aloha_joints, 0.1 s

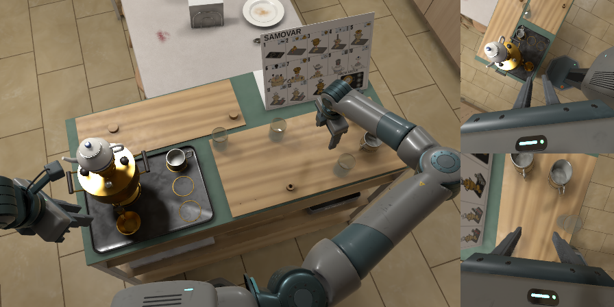R joints 103 74 -118 98 -95 76 111, 533 -580 129, 1 -12 -99, -100 -7 0, 84. L joints 133 47 -82 132 -49 86 -144, 355 148 497, 14 -20 -97, -82 -58 0, 26. Torso joints 745. Base. Camera 52 -95 1294, 40 -12 -91, -29 -96 0
[2.325, 0.822, -1.427, 2.304, -0.861, 1.503, -2.518, 0.21, 1.797, 1.291, -2.057, 1.705, -1.660, 1.334, 1.929, 0.65, 0.745, 0.000, 0.000, 0.000]

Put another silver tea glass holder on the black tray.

[2.324, 0.821, -1.428, 2.305, -0.862, 1.503, -2.518, 0.21, 1.787, 1.354, -2.049, 1.581, -1.671, 1.338, 1.838, 0.65, 0.745, 0.000, 0.000, 0.000]
